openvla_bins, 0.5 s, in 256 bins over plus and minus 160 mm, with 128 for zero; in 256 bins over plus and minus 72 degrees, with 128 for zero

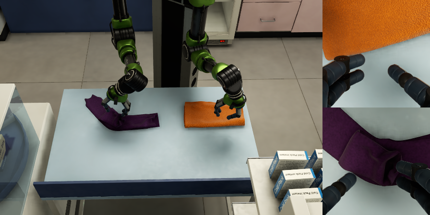R -206 15 1612, -15 61 78, 99 16 7, 52, tips 0 -35 145, 12 34 147, -12 34 147. L 275 30 1551, -22 53 82, 90 44 -4, 30, tips 0 24 146, 12 -23 147, -12 -23 147. Base. Camera 1433, 0 -65 -76

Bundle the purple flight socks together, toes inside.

53 95 167 123 152 139 107 128 128 128 128 128 128 128 128 128 128 128 128 128 128 128 61 128 128 128 128 128 128 128 128 128 128 128 128
